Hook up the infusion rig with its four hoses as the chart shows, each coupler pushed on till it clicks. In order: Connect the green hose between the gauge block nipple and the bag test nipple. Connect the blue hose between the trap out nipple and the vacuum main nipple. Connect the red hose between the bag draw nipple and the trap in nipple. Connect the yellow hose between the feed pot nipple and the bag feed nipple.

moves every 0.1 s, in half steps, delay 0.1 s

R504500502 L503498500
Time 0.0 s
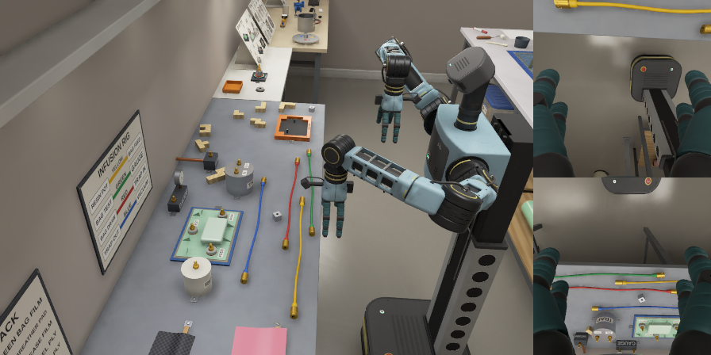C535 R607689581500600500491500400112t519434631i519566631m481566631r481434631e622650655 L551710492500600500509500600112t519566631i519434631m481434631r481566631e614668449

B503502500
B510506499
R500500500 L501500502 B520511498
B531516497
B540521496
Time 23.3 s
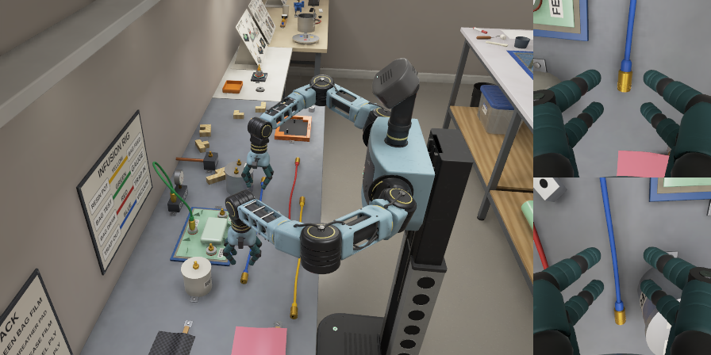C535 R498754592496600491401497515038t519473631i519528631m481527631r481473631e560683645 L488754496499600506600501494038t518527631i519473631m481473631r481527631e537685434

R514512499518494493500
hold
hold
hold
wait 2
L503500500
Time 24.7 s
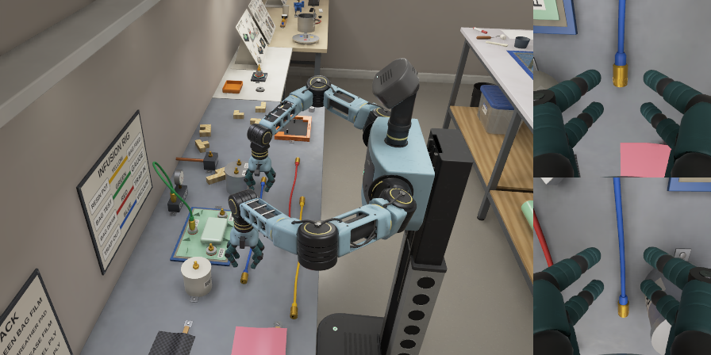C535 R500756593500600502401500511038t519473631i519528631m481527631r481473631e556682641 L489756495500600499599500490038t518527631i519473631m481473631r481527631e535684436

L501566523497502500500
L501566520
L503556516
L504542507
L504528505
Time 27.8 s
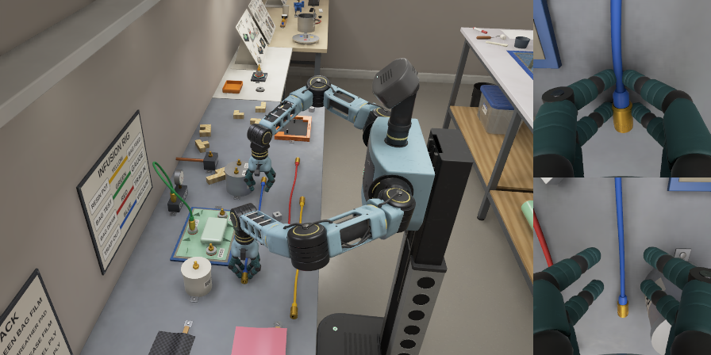C535 R500756593500600502401500511038t519473631i519528631m481527631r481473631e556682641 L489772500500600498599500489002t518507632i519488632m481485631r481516630e531691442

L498476473i500552443
L496470451
L495474431
L493482415
L491490410e534492459
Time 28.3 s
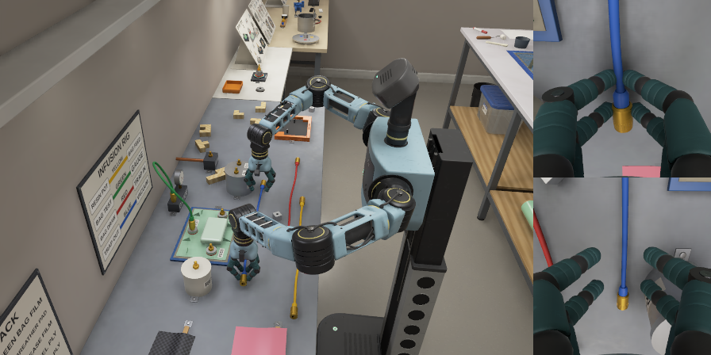C535 R500756593500600502401500511038t519473631i519528631m481527631r481473631e556682641 L488769495499600498599500489002t518507631i519488632m481485631r481515630e534689437

L491494410
L492496411
L493494425
L496496441
L498496466
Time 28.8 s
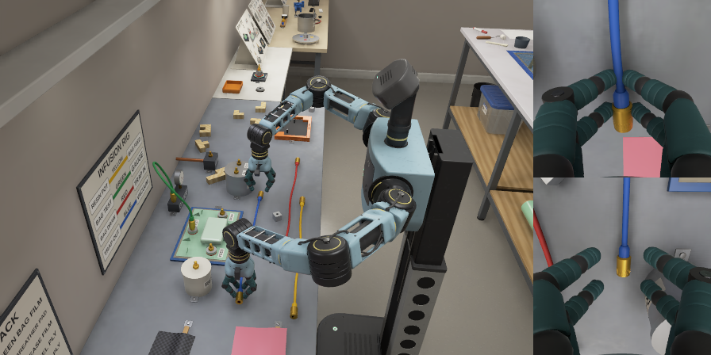C535 R500756593500600502401500511038t519473631i519528631m481527631r481473631e556683641 L486767474500600498599500489002t518507631i519488632m481485631r481515630e542689428

hold
hold
hold
R503500500 L503498500
hold
R502508496e496496495
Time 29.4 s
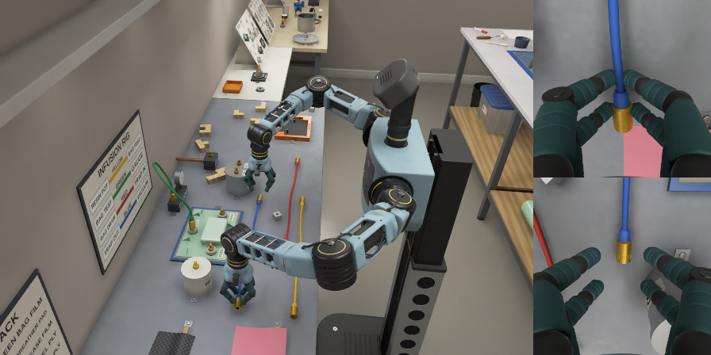C535 R500756593500600502401500511038t519473631i519528631m481527631r481473631e556683641 L485767470500600498599500488002t518507631i519488632m481485631r481515630e544689426

R500522490500502500500
R495542484501504502500
R494558479501506502500
R494564479500506500500
R496560483
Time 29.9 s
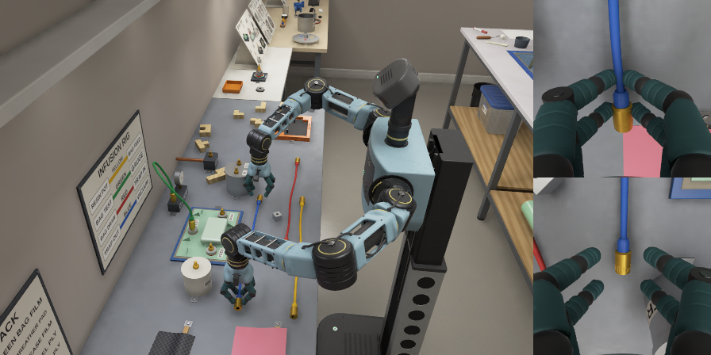C535 R499762590500600502401500513038t519473631i519528631m481527631r481473631e553684639 L485767470500600498599500489002t518507631i519488632m481485631r481515630e544689426

R500550487498502501500
R502536493
R503522497
R503510500
hold
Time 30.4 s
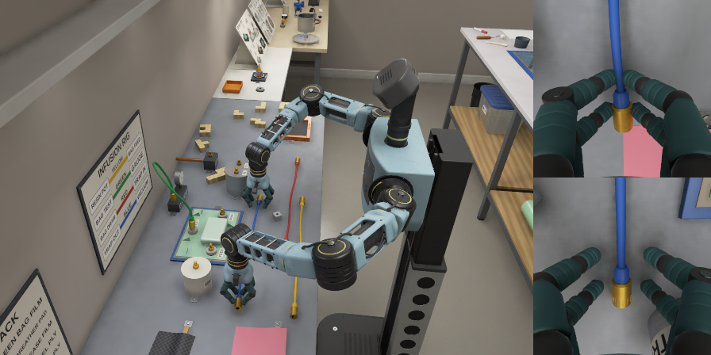C535 R499772587500600502401500515038t519473631i519528631m481527631r481473631e551689636 L485767470500600498599500489002t518507631i519488632m481485631r481515630e544689426

hold
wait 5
Rt500505500i500495500m500495500r500505500
hold
Rt500505500i500495500m500495500r500505500
Rt500505500i500495500m500495500r500505500
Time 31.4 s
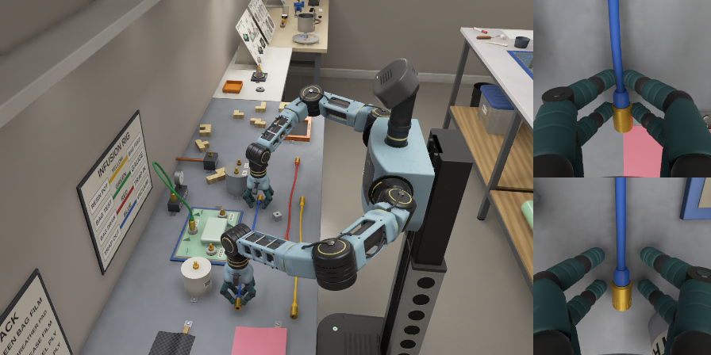C535 R499773587500600502401500515030t519477631i519524631m481523631r481476631e551689636 L485767470500600498599500489002t518507631i519488632m481485631r481515630e544689426

Rt500505500i500495500m500495500r500505500
Rt500505500i500495500m500495500r500505500
Rt500505500i500495500m500495500r500505500
Rt500505500i500495500m500495500r500505500
Rt500505500i500495500m500499500r500501500
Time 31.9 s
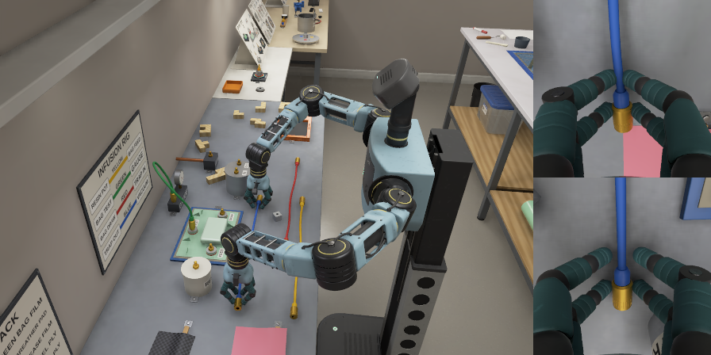C535 R499773587500600502401500515017t519484631i519517631m481518631r481482631e551689636 L485767470500600498599500489002t518507631i519488632m481485631r481515630e544689426

R501500502t500505500i500495500m500500499
Rt500505500i500495500m500500499r500500499
Rt500505500i500495500
Rt500505500i500495500
Rt500506500i500494500
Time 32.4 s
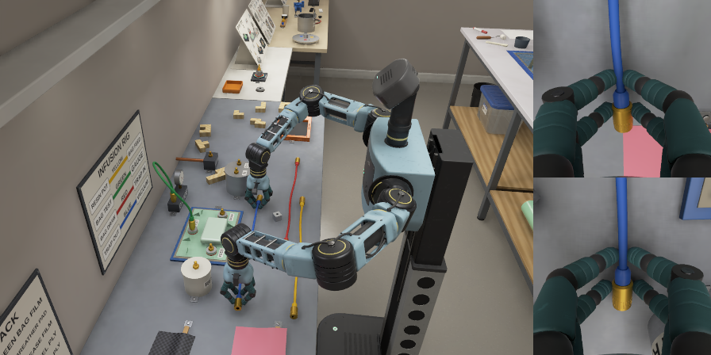C535 R499773587500600502401500515006t519490631i519512631m481518631r481482631e551689636 L485767470500600498599500489002t518507631i519488632m481485631r481515630e544689426

Rt500507499i500493499
Rt500511495i500485493m500488496r500513496
Rt500527483i500462474m500464479r500536479
Rt500538469i500450450m500450458r500550458
R501490502t500541464i500448442m500448450r500551450 L501490502
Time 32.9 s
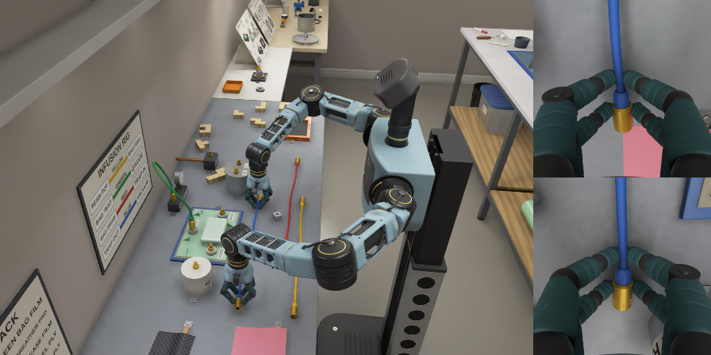C535 R499772587500600501401500515003t519491632i519511632m481516630r481485630e551689636 L485767470500600498599500489002t518507631i519488632m481485631r481515630e544689426

R503470500m500449450 L503474503
R503444497e504470502 L503454503
R503422497 L504438505
R505408496 L505428506
R503400497 L504422505
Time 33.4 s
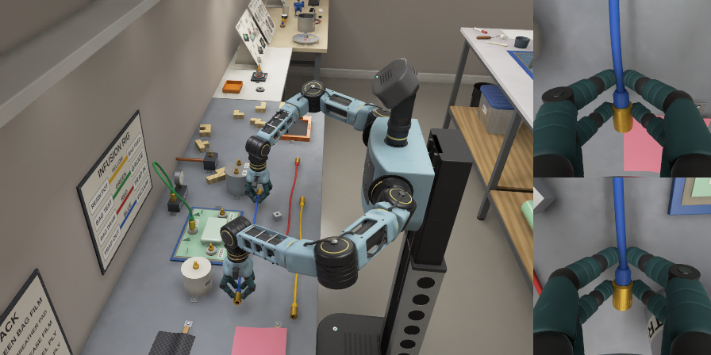C535 R499763587499600502401499515002t519491632i519510632m481516630r481485630e551686637 L485759470499600498599500488002t518507631i519488632m481485631r481515630e545687426

R503408497 L502426506
R503424497 L504440505
R502448499 L503458503
R502472499 L503478503
L501490502
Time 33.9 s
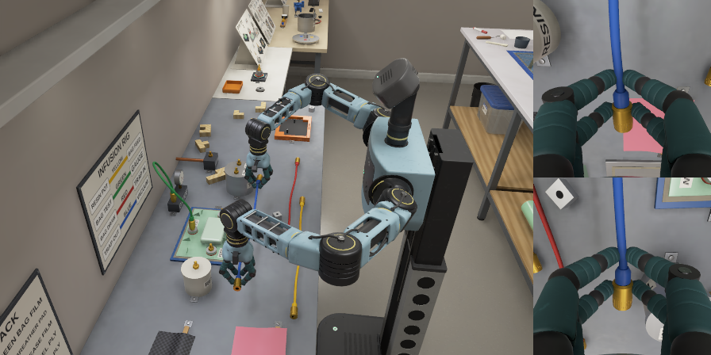C535 R499748587500600502401499515002t519491632i519510632m481516630r481485630e554679638 L486747471499600498599500488002t518507631i519488632m481485631r481515630e546684425

hold
hold
B500499500
B498492500
B496478500
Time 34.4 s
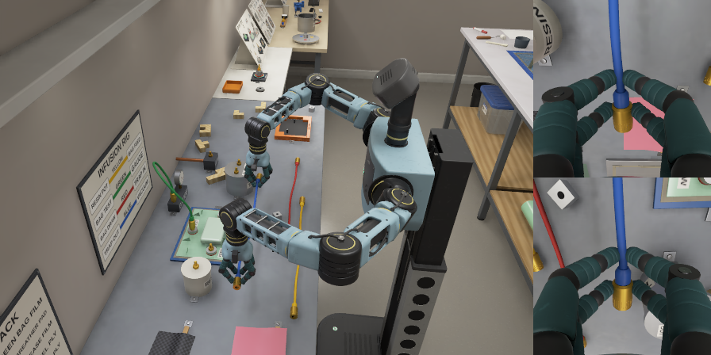C535 R499746586500600502401500515002t519491632i519510632m481516630r481485630e554679638 L486746471500600498599500488002t518507631i519488632m481485631r481515630e546683425

B493462500
B491450499
B489444499
B489443499
B490447500
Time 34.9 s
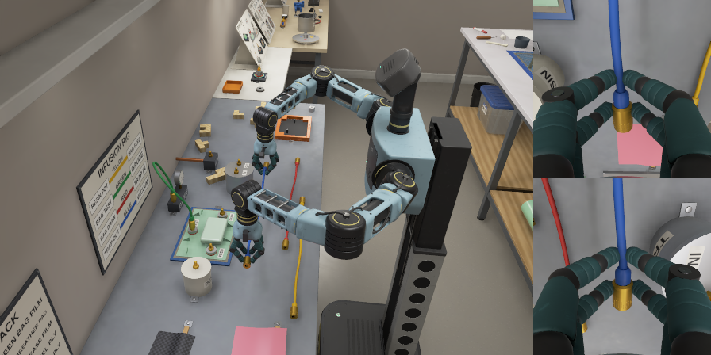C535 R505746606500600501401500515002t519491632i519510632m481516630r481485630e561679658 L492746491500600498599500488002t518507631i519488632m481485631r481515630e552683444

B492457500
B495471500
B498487500
hold
hold
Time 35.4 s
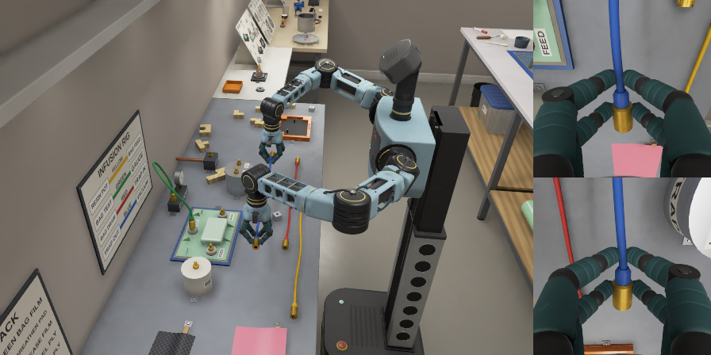C535 R511746626500600501401500515002t519491632i519510632m481516630r481485630e566679676 L498746511500600497599500488002t518507631i519488632m481485631r481515630e558684463

hold
hold
hold
hold
hold
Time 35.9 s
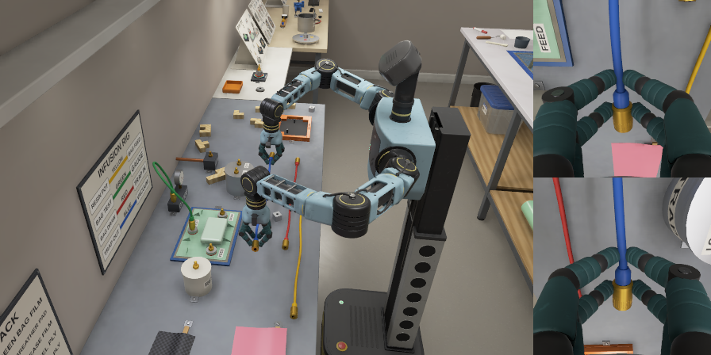C535 R511746624500600502401500515002t519491632i519510632m481516630r481485630e566679675 L498746509500600498599500488002t518507631i519488632m481485631r481515630e558683463

R502498499
hold
hold
hold
R496494508491504502500 L502490509507494502500
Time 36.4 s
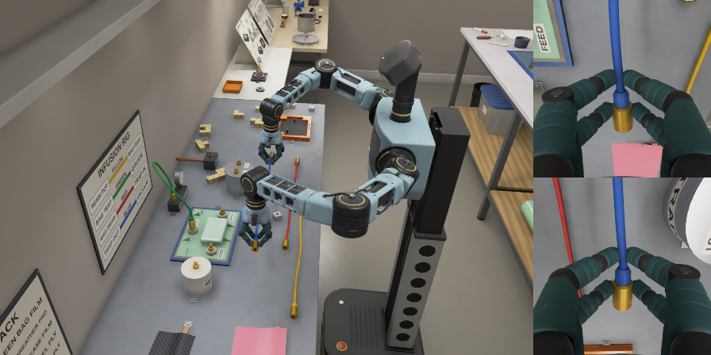C535 R511746624500600502401500515002t519491632i519510632m481516630r481485630e566679676 L498746509500600498599500488002t518507631i519488632m481485631r481515630e558683463

R486488514483510504500 L500482518514486504500
R474482522472516507500 L497472531522478505500
R466480528466520509500 L497466544529474507500
R459478531463522512500 L496464555533470509500
R455478534465524514500 L495464563536470512500
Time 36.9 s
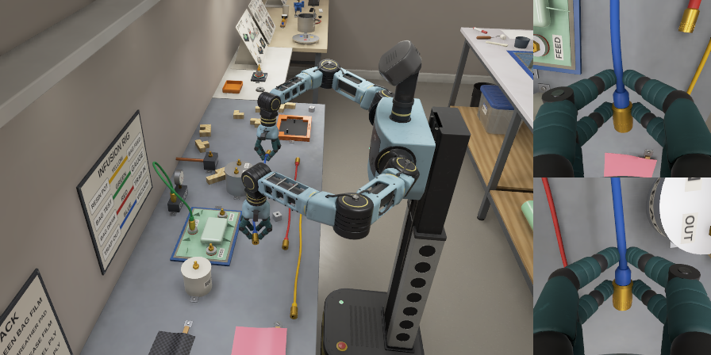C535 R506744627496599486403499524002t519491632i519510632m481516630r481485630e570681680 L497742515496599511600504501002t518507631i519488632m481485631r481515630e559684462

R451478535466526515500 L496466571536470512500
R450480533466526515500 L495466576537472514500
R448480535466528518500 L494468585538474515500
R444482536467528519500 L492470592538476518500
R442482537471530521500e517514514 L493472602538478518500e491498508
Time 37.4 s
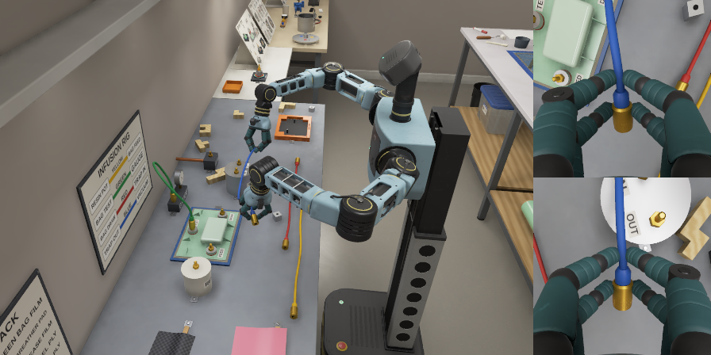C535 R495739634480591464409497542002t519491632i519510632m481516630r481485630e575685685 L495735531482592534597510524002t518507631i519488632m481485631r481515630e561684460

R440484537472530523500e512514511 L493472609539480520500e486498511
R438486538473530524500e510516510 L491474616539482520500e477496519
R437488536473530524500e508522506 L491476621541484521500e469500525
R437492536475530526500e504524505 L489480625542488523500e461502535
R435492535473530527500e504526505 L490482630542492523500
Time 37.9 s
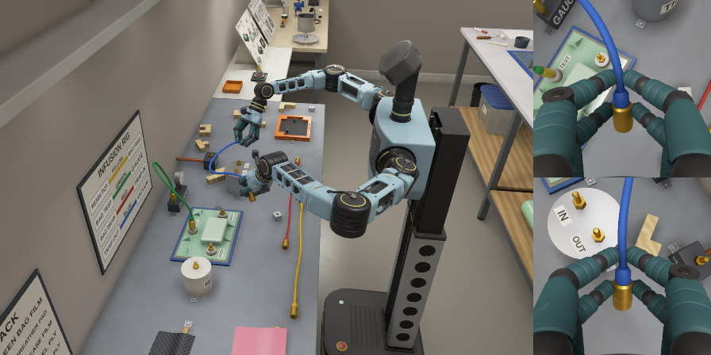C535 R481736641458578453421494562002t519491632i519510632m481516630r481485630e578689688 L492729555464577553590514541002t518507631i519488632m481485631r481515630e558684463

R435496535474530529500e500526503 L490486633542496523500
R437498534476530530500 L490488633542500523500
R439502532478530531500 L488492634542504523500
R439502529477528532500 L488494634542510523500
R443506526478526533500 L487498629542514520500
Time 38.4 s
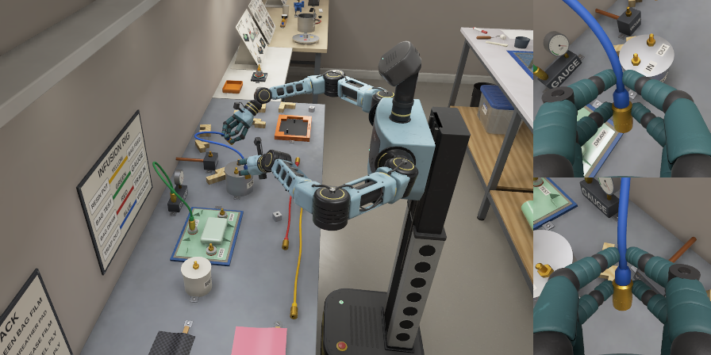C535 R467735648436560452436493577002t519491632i519510632m481516630r481485630e578694688 L488726580453555569587515547002t518507631i519488632m481485631r481515630e548687473

R445510524477526535500 L485502624541518518500
R451512522478524536500 L483508612540522517500
R457514517478520536500 L481512603537528514500
R463518515478518536500 L481516590536532509500
R470520514479516535500 L479518579533534506500
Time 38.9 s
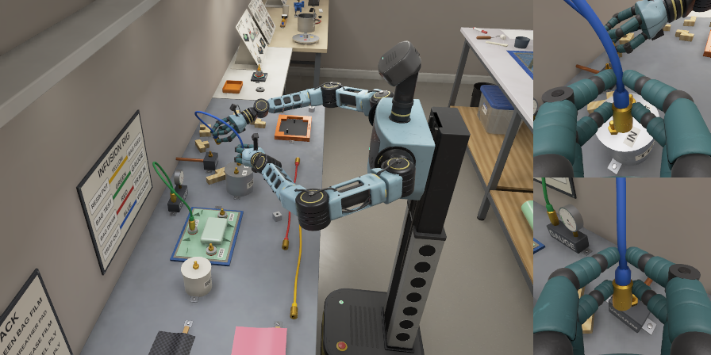C535 R454737654415531458454493588002t519491632i519510632m481516630r481485630e577706686 L484727608461525589592512537002t518507631i519488632m481485631r481515630e539701489

R476522512479514535500 L479518566532536505500e474486604
R483522511479512535500 L481518552528536503500
R491520508483510530500 L486516537521534501500
R497518505485508523500 L492512525513528500500
R502510499 L497506513
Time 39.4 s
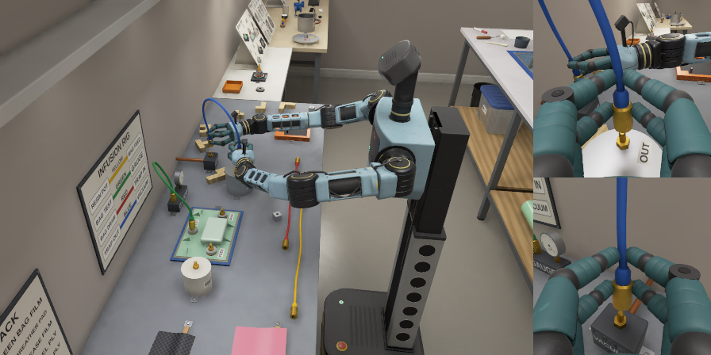C535 R449741657407505463463496593002t519491632i519510632m481516630r481485630e577727675 L480730621485504599599508515002t518507631i519488632m481485631r481515630e534699509

L501500504503508500500
hold
L503498497
R502498496
hold
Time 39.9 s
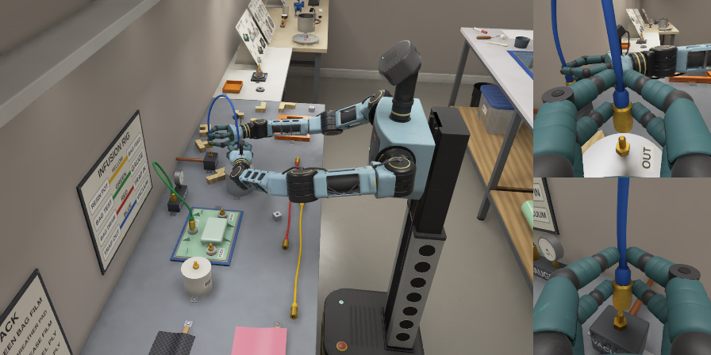C535 R449742658407500464464498593002t519491632i519510632m481516630r481485630e577732671 L480731623491502600599507509002t518507631i519488632m481485631r481515630e533700515

hold
hold
hold
R503494495 L503496495
L505496493
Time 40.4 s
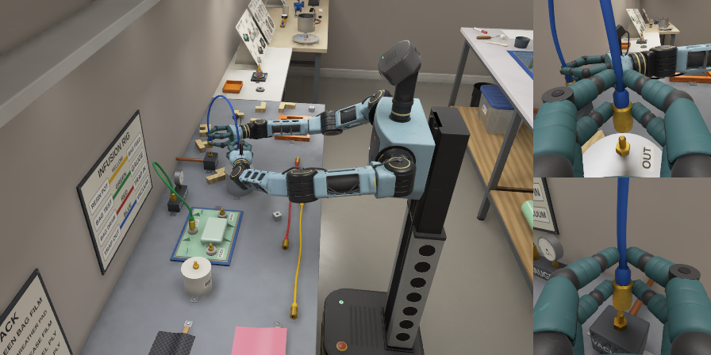C535 R449742658407500464464498593002t519491632i519510632m481516630r481485630e577732671 L480731623490502600599507509002t518507631i519488632m481485631r481515630e533700515

R503496495
hold
hold
hold
R502504496500500503500e491510479 L499504496
R499512496e489516470 L496510495503500500500
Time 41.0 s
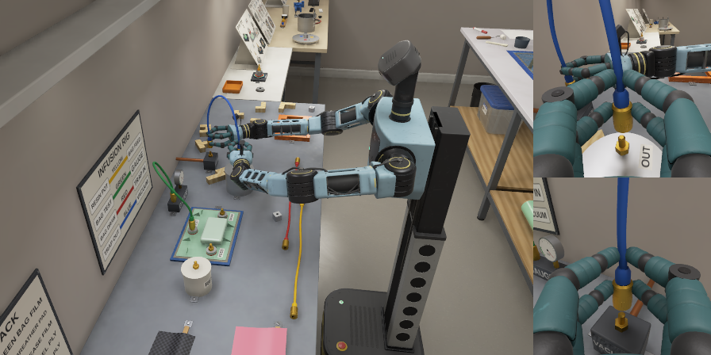C535 R449742657407500464464498593002t519491632i519510632m481516630r481485630e577732671 L480731622490502600599507509002t518507631i519488632m481485631r481515630e533700515

R499520496e488516466 L496518495
R501522494 L499522496
R502524496 L503524497
R503526497 L503524497
R503526497 L503526497
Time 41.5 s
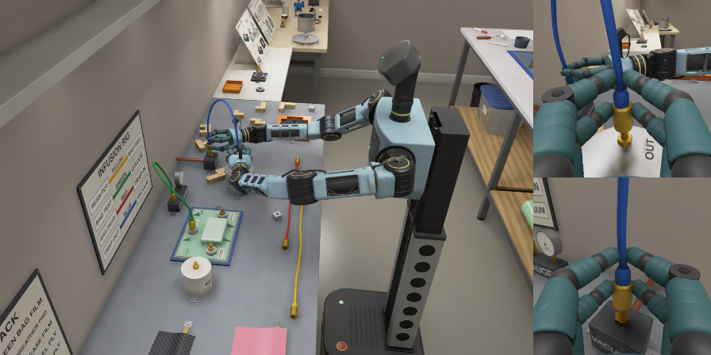C535 R448746657407499464464497593002t519491632i519510632m481516630r481485630e575735666 L479734622490501600599507509002t518507631i519488632m481485631r481515630e534703516

R503530497 L503530497
R503532497 L503532497m500550449
R500538497 L502540499
R499538498 L500540500r500450450
R500542497 L500542500
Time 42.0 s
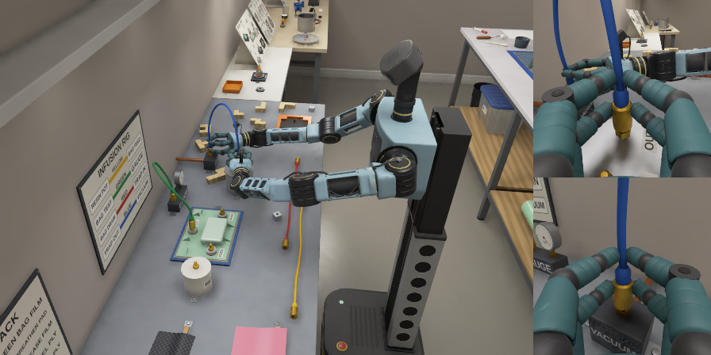C535 R449750657407497464464497593002t519491632i519510631m481516630r481486630e573735662 L480739622490499600599508510002t518507631i519488632m481485631r481515630e535707519

hold
R497534500
R497532500
R497528500 L498526501
R498518501 L498516501
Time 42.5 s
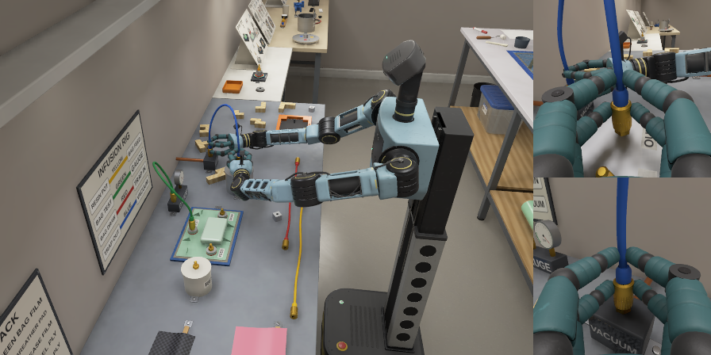C535 R449751656407497464464496593002t519491632i519510631m481516631r481486630e571735660 L480740622490499599599508510002t518507631i519488632m481484631r481514630e535709521

R498506501 L500506500
R500500500 L500500500
R499496498 L500496500
R502496499
L502496499
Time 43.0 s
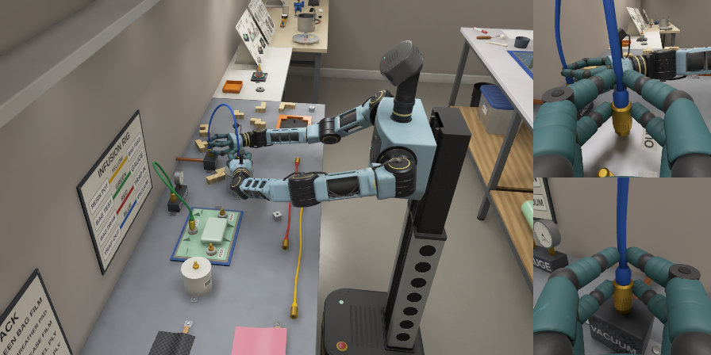C535 R448751657407499464464497593002t519491632i519510631m481516631r481486630e573736662 L479740622490501600599507510002t518507631i519488632m481485631r481515630e535707519

hold
R503496497
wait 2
L502496499
Rt500537470i500452451m500451456r500547457 Lt500464470i500549451m500549456r500453457
Rt500518487i500470478m500468480r500530481 Lt500483487i500531478m500532480r500469481
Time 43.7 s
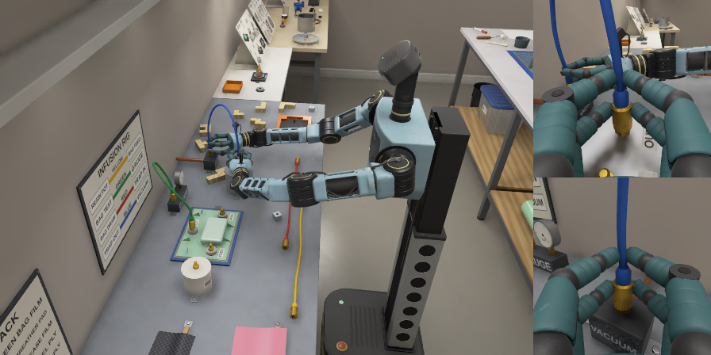C535 R448751657407499464464498593002t519491632i519510631m481516631r481486630e574736663 L479740622490501600599507510002t518507631i519488632m481485631r481515630e535706518

Rt500492498i500503497m500498498r500500498 Lt500510498i500499497m500501498r500499498
Rt500482500i500517500m500511501r500487501 Lt500519500i500484500m500488500r500512501
Rt500480501i500520501m500513501r500487501 Lt500521501i500481501m500486501r500512501
Rt500486501i500518501m500513501r500487501 Lt500515501i500482501m500486501r500512501
Rt500496500i500507500m500506500r500495500 Lt500505500i500493500m500494500r500505500
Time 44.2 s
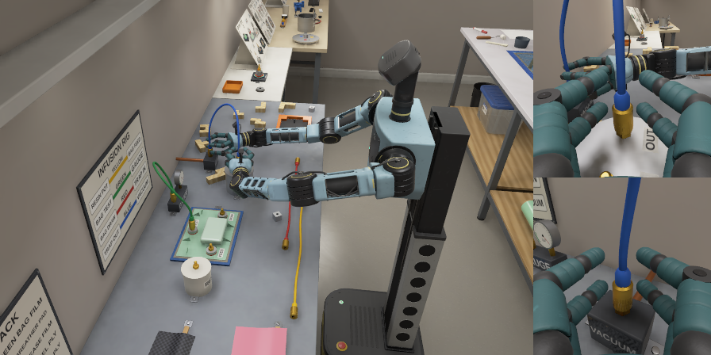C535 R448751657407499464464497593034t518474631i519524631m481525631r481475631e574736663 L479739622490501600599507510034t518526631i519476631m481475631r481525631e534706518

Ri500501500m500501500r500499500 Li500499500m500499500r500501500
Lt500498500m500502500
Rt500501500m500498500r500501500 Lr500499500
hold
hold
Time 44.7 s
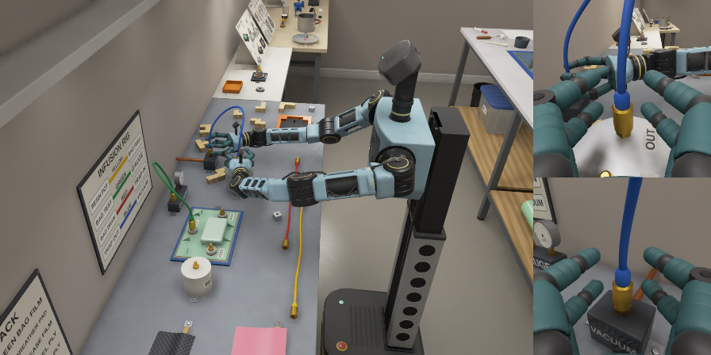C535 R448751657407499464464497593039t518472631i519527631m481528631r481472631e574736663 L479739622490501600599507510039t518527631i519472631m481472631r481528631e534706518

hold
hold
R502498499
hold
hold
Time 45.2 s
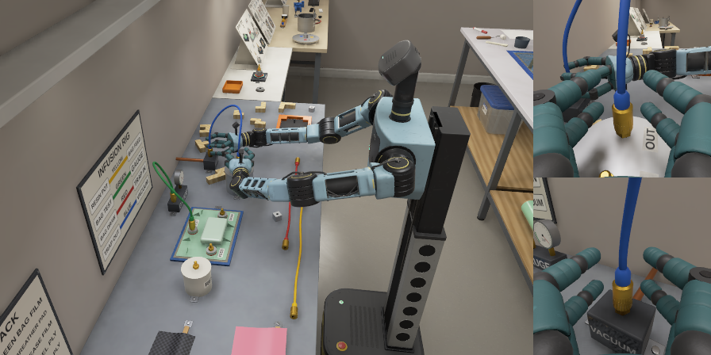C535 R448751657407499464464497593038t518473631i519527631m481527631r481472631e574736663 L479739622490501600599507510038t518527631i519473631m481473631r481528631e534706518

hold
R519494505 L505494481
R536490512 L506490464498498501500
R558484520502500493500 L510484443496492501500
R571480517504498486500 L514480432490486503500
R567480510505496475500 L517480432481478502500
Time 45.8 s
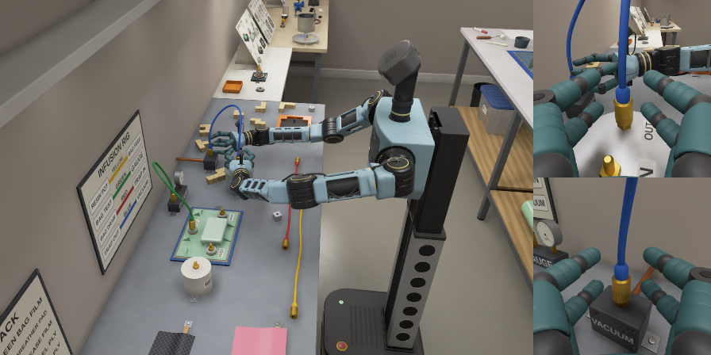C535 R451750658407500464464498593038t518473631i519527631m481527631r481472631e579738667 L479739619489502599599508510038t518527631i519473631m481473631r481528631e534704512

R556486498509494467500e538416600 L520484439476472502500
R545494494511492460500 L522488445470470501500
R540500495513490456500 L525492448466470499500
R540502498513488456500 L525492448465472498500
R540500501514486455500 L528494449465474495500
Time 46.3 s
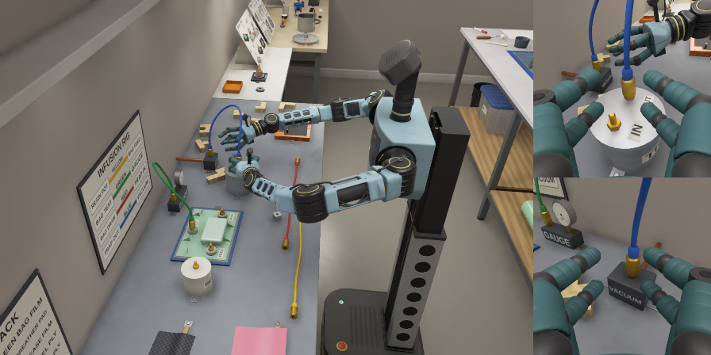C535 R463748659410520462461500592038t518473631i519527631m481527631r481472631e588722687 L482736606472516594596512527038t518527631i519473631m481473631r481528631e537699492

R538498500516486456500 L529496447464476494500
R539498497519484456500 L529498447464478491500
R539498497520482458500 L529498447464480491500
R542498494521480459500 L528500446464482491500
R545496494521480462500 L530502445464486488500
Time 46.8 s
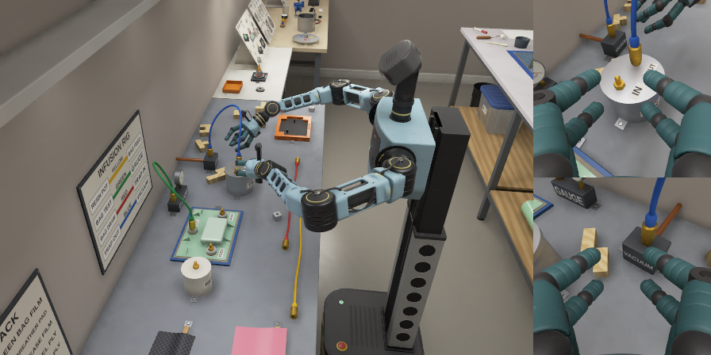C535 R472749658427554457451504587038t518473631i519527631m481527631r481472631e587705692 L488735594456543579590517541038t518527631i519473631m481473631r481528631e542696481

R547496495522478464500e481468495 L531504443463488486500
R549498493523476465500e482470494 L533506442463492484500
R552498494525474467500 L534506441463494484500
R556498493527472470500 L535508438463498484500
R559498493527470473500 L536510437465500482500
